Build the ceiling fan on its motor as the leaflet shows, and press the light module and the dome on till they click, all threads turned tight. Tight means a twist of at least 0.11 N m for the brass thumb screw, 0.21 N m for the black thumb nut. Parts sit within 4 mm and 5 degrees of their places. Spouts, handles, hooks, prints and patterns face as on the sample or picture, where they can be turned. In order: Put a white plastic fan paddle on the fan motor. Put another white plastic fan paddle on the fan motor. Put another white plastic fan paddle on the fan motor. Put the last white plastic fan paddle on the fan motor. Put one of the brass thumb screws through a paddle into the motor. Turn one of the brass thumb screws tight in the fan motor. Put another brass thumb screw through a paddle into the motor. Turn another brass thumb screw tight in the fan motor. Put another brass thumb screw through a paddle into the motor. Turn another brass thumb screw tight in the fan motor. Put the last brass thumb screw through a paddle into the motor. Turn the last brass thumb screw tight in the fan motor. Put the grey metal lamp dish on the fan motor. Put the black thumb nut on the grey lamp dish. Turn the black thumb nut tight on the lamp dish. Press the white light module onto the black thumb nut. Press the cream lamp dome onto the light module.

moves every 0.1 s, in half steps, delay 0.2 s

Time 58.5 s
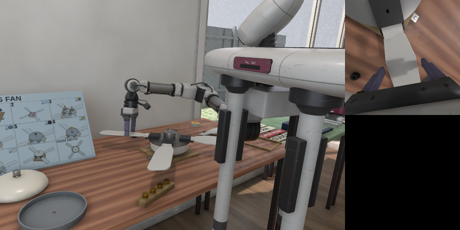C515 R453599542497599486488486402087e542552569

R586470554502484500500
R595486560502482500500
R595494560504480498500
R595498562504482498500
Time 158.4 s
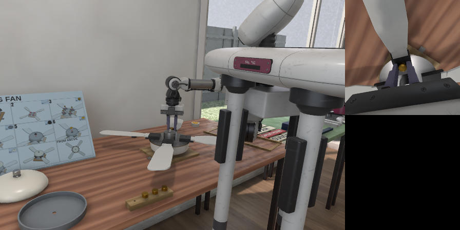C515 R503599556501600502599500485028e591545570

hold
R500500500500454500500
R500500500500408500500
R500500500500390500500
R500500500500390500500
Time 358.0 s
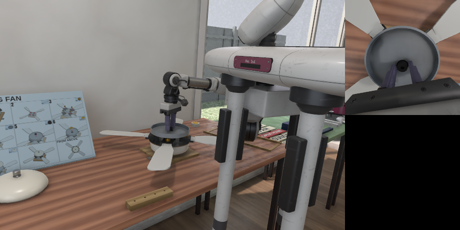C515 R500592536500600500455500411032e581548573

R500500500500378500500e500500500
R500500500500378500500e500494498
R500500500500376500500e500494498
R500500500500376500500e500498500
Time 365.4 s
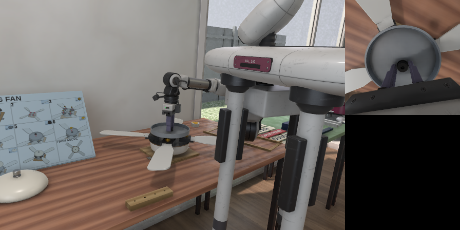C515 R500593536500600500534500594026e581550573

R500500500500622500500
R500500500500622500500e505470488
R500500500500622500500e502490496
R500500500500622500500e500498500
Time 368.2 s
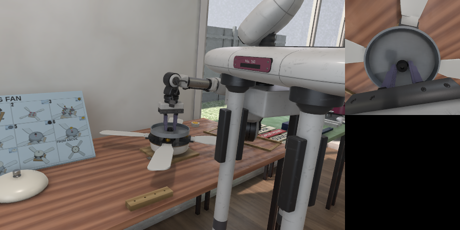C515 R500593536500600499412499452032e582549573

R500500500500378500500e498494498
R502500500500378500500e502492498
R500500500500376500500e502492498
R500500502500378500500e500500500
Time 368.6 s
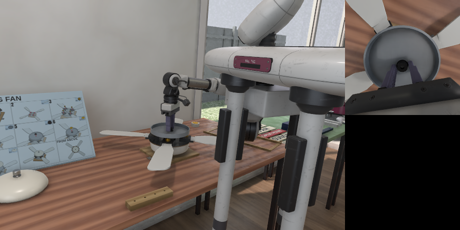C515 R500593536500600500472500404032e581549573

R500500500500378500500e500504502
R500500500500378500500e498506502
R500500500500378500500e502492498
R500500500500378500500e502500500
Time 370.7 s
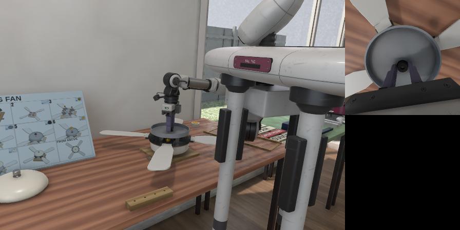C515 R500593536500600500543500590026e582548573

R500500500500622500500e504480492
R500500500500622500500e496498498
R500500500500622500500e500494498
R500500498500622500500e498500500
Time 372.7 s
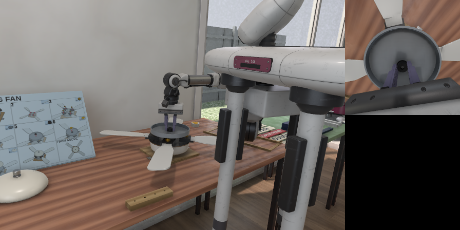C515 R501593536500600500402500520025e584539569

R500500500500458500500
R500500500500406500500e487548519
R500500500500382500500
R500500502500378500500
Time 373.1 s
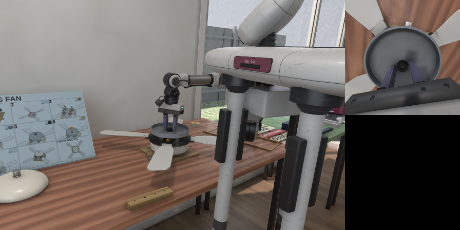C515 R501593536500600500408500539035e584539569

R500500500500378500500e490526508
R500500500500378500500e494518506
R500500500500376500500e498504502
R500500500500376502500e498504500
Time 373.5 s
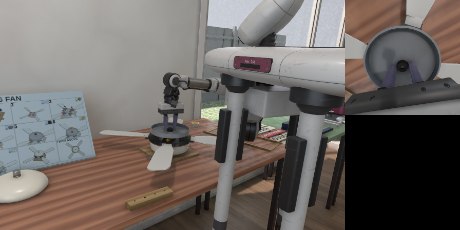C515 R500593536500600499411500454033e582549573

R500500500500378502500e500492496
R500500500500378500500e500494498
R500500500500378500500e500494498
R500500500500378500500e498506502
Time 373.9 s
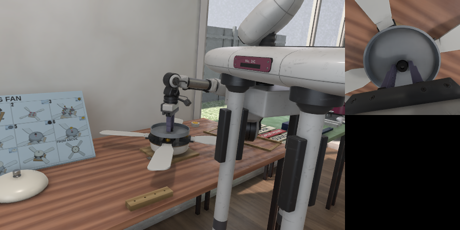C515 R500593536500600500481500402033e581549573

R500500500500378500500e500504502
R500500500500378500500e502494498
R500500500500378500500e500500500
R500500500500378500500e500500500
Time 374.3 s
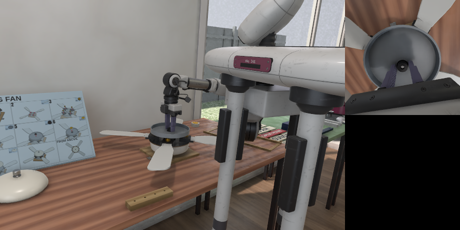C515 R500593536500600500565500424033e581549573

R500500500500376500500e498506502
R500500500500378500500e502494498
R500500500500378500500e496504500
R500500500500378500500e502498500
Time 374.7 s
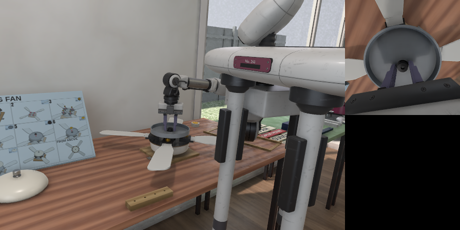C515 R500593536500600500600500504033e581549573

R500500500500378500500e500502500
R500500500500386500500e504492498
R500500500500426500500
hold
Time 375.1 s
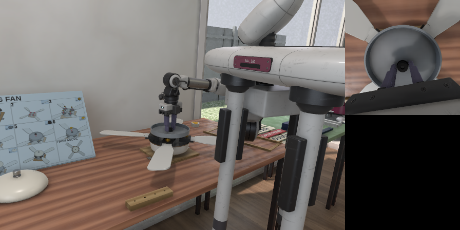C515 R500593536500600500560500580033e581549573

hold
R500500500500500500500
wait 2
R500500500500502500482
R500500500500510500500e502488496
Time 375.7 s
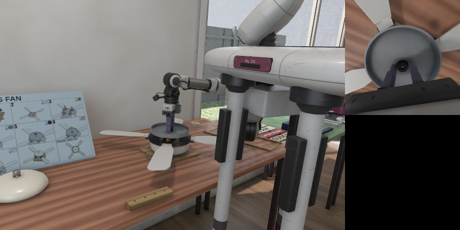C515 R500593536500600500531500595033e581549573

R500500500500552500500
R500500500500596500500
R500500500500618500500
R500500500500622500500e507464486
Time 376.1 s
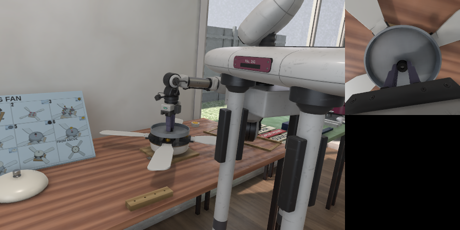C515 R501593536500600500554500584025e582546572

R500500500500622500500e504478492
R500500500500622500500e500498500
R500500500500622500500e500494498
R500500500500622500500e500500500
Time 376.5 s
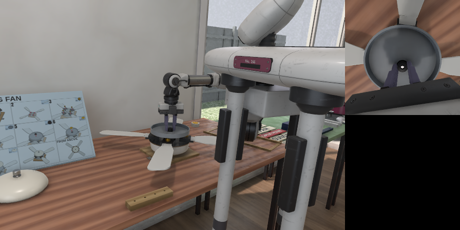C515 R501593536500600500599500511025e584539569

R500500500500622500500e498510504
R500500500500622500500e500502500
R500500500500622500500e500502500
R500500500500624500500e500500500
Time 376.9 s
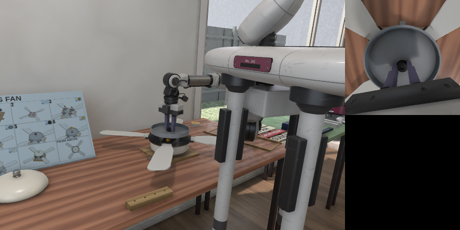C515 R501593536500600500571500430025e584539570

R500500500500624500500e500498500
R500500500500622500500e500500500
R500500500500622500500e502496498
R500500500500622500500e500502500
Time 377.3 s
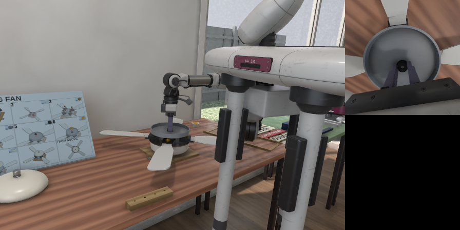C515 R501593536500600500489500401025e584539569

R500500500500622500500e500504502
R500500500500622500500e500500500
R500500500500624500500e500502500
R500500500500624500500e500494496
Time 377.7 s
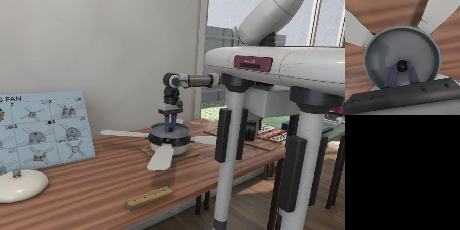C515 R501593536500600500416500447025e584539570

R500500500500622500500e498502500
R500500500500614500510e500490496
R500500500500574500508
R500500500500522500500
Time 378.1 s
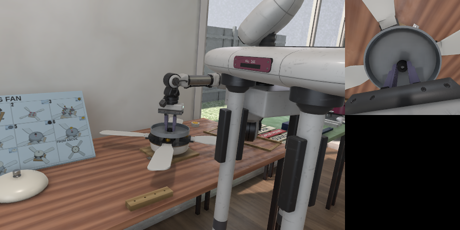C515 R501593536500600500405500532025e584539569

R500500500500498500500
hold
hold
hold
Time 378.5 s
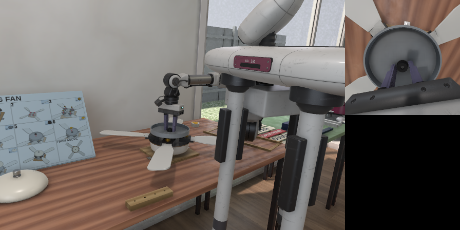C515 R501593536499600500413500550033e585537569

hold
R500500500500500500467
hold
hold
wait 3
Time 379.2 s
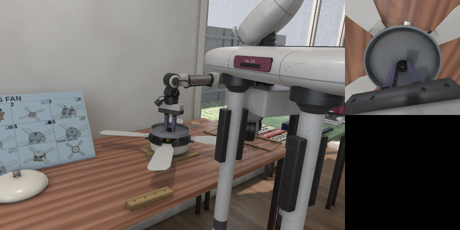C515 R501593536499600500413500550025e585537569

R500500500500510500500
R500500500500520500500
R500500500500524500500
R500500500500522500500
R500500500500518500500
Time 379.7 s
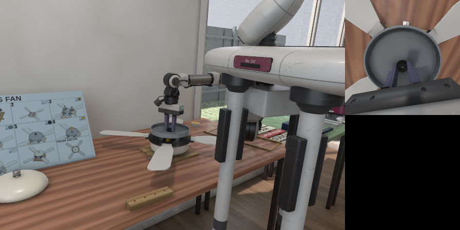C515 R500593536499600500416500555025e585536568

R500500500500514500500
hold
hold
R500500502500502500515
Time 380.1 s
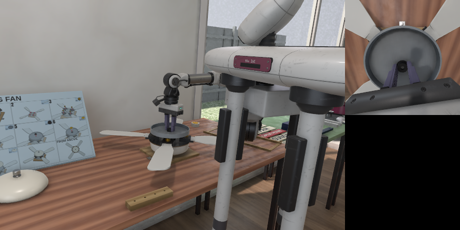C515 R500593536499600500423500564025e585534567

hold
hold
hold
hold
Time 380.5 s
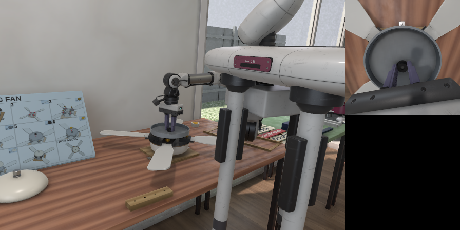C515 R500593536500600500424500564033e585534567

hold
R500496500500500500530
R502474500
R504452508
R516450539500496500500e528500495
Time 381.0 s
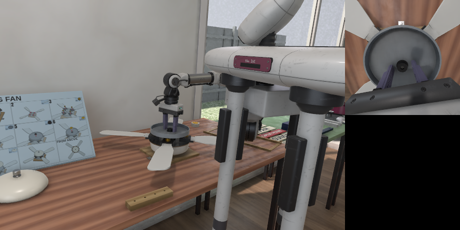C515 R500593536500600500424500565054e585534567

R527462573500492500500e544518498
R534476595500490500500e552528500
R537488600500490500500
R537496600500490500500
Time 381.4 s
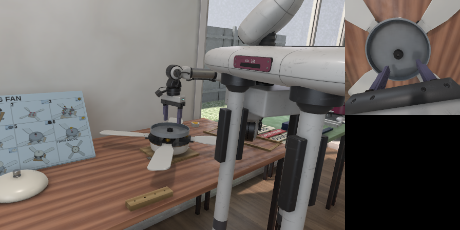C515 R504584544499600500422499563070e591534566

R537500600500490498500
R537500600500490498500
R537502600500490500500
R539502602502490500500
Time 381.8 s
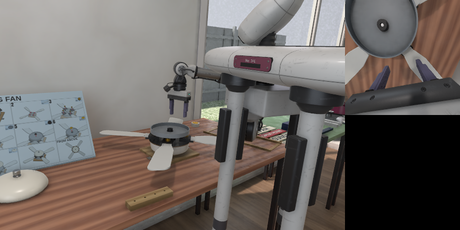C515 R511582566500600500418500557070e600540566

R537500600502490500500
R537500600502490500500e508502498
R537500600502490500500e504488494
R537500600502490500500e496492498
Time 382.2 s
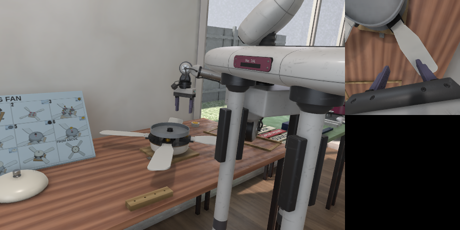C515 R520582587500600499413500550070e604544566

R537500600500488500500
R535500601500488500500
R535502601502490500500
R535502601502490500500
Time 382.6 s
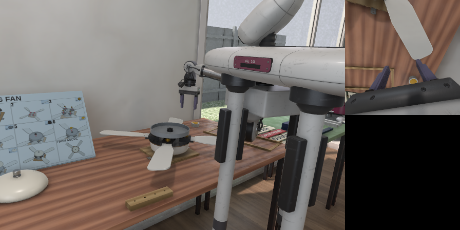C515 R528582609500600499410500543070e604543566

R537506600502490500500
R532516599502490500500
R532530597502490500500
R528550587502490500500
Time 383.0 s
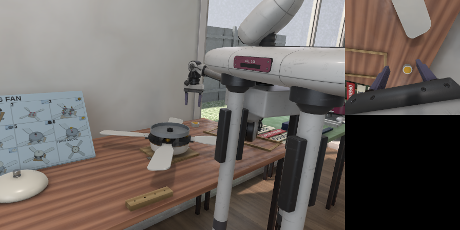C515 R537583633500600499406500535070e595546570

R523570573502492500500
R514584553
R508590534502498500500
R503578516502498500500
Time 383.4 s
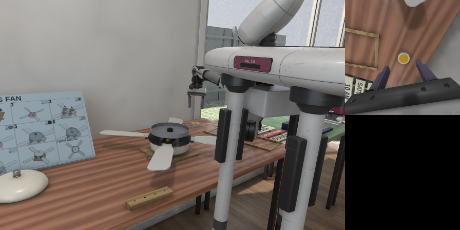C515 R543592648500600499404500530070e587551573

R498558506
R498530500
hold
hold
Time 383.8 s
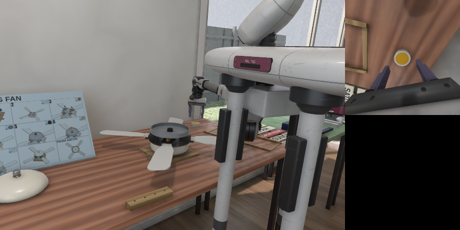C515 R544609653500600500404500528070e586559574

hold
R500500500
R500502500
R500516496
R498530494
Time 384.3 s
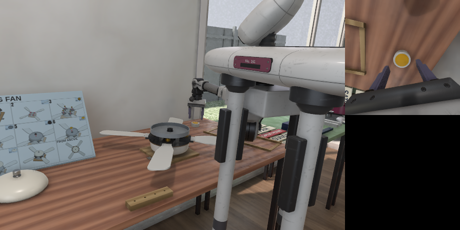C515 R544610653500600500404500528070e587560574

R498538494
R498536496
R500532498
R500526500
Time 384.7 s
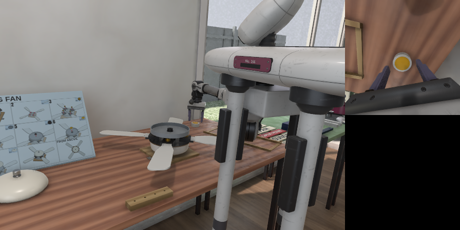C515 R544615652500600500404500528070e588562574

R500514500
hold
hold
R500500500500500500460
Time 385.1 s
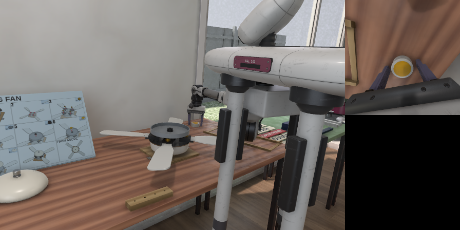C515 R544620652500600500404500528070e589565574

R500502500500500500460
R500500500500500500460
hold
hold
R500500500500500500460
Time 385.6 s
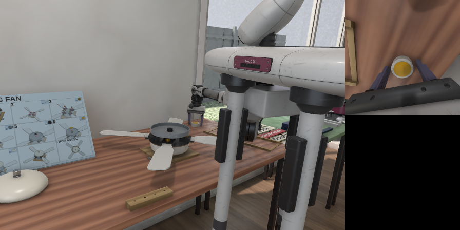C515 R544620652500600500404500528066e589565574

R500500500500500500490
R500500500500500500490
R500500500500500500490
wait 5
R500474500
R500444498
R498414494
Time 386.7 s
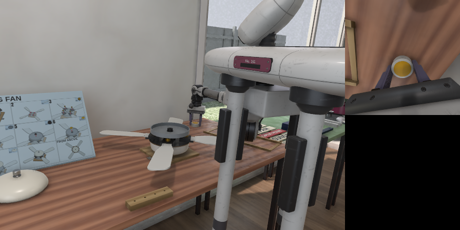C515 R544620652500600500404500528052e589565574

R496400490
R491396478500498500500
R486402465500496500500
R482414445500494500500
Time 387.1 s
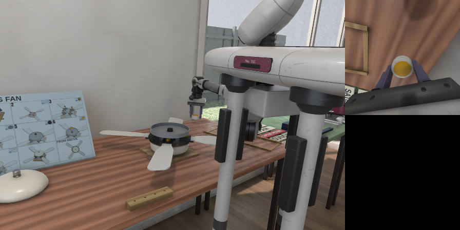C515 R543604651500600500404500528052e588557573

R475430427498494500500
R468452411498492500500
R464474404498490500500
R463490400498490500500e539498486
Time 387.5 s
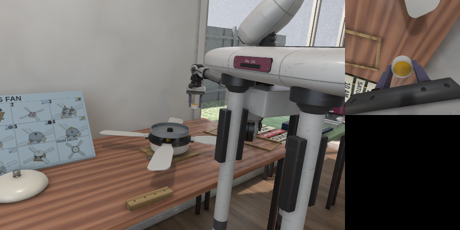C515 R539586640500600501403500525052e593547570

R461498398498490500500
R461502396500490500500
R461500396500490500500
R461500398498490500500
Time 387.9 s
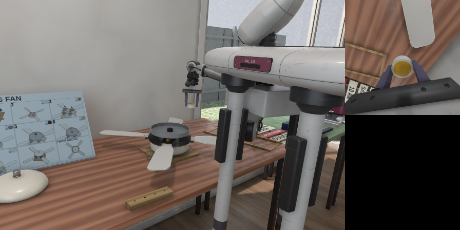C515 R531582619500600500402500518052e602545567

R461502398498490500500
R461502398498490500500
R461500396498490502500
R459500396498490502500
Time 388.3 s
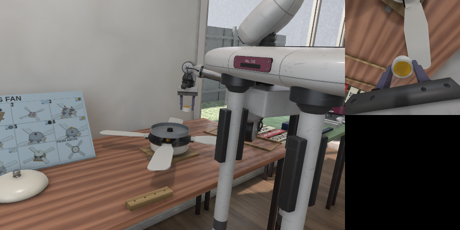C515 R523583597501600501401500510052e605543565

R461500398498490500500
R461500398500488500500e472490507
R461500398500488500500e466492510
R459502398498490500500
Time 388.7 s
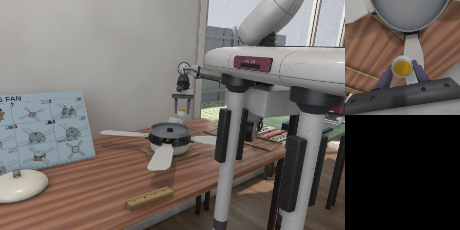C515 R515583575500600500400500503052e603540565

R459504398498490500500
R461506400498490500500
R466510405500492502500
R475516429500494502500
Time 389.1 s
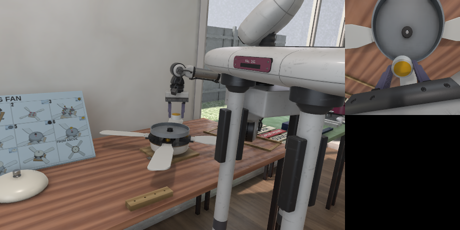C515 R507583553500600501400500495052e594537567

R482520453498494500500
R491514478
R498506492
hold
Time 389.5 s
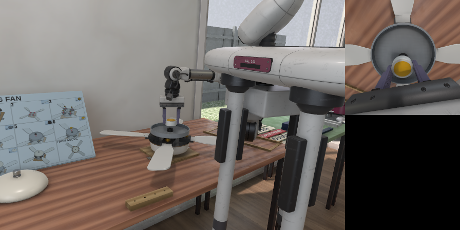C515 R501586538500600500401500490052e585534567

hold
hold
R498504502
R498510502502502500500
R500512500
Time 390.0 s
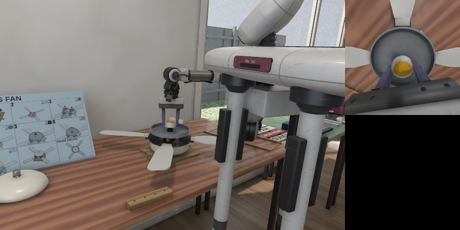C515 R501587536500600500401500489052e585535568

R500512500
R500510500
R500512500
R500512500
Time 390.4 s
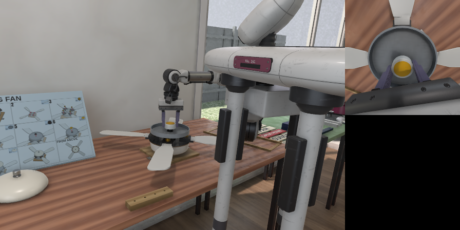C515 R500589537500600501400500490052e584535568

R500512500
R500510500
R500510500
R500512502
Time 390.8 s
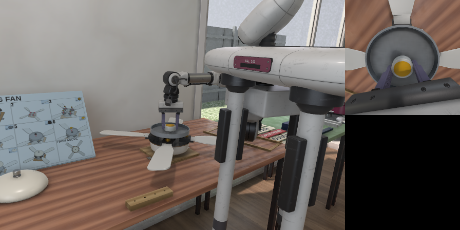C515 R500592537500600501400500490052e584536568

R500512500
R500518502500500500500e498514506
R500520502
hold
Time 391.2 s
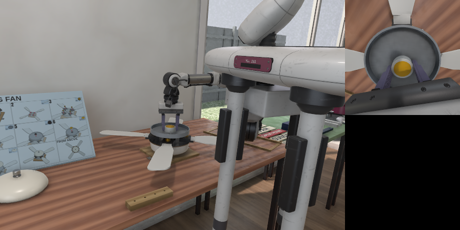C515 R500593536500600500401500490052e584536568

hold
R500514502
R500508502
R500502502
R500498502
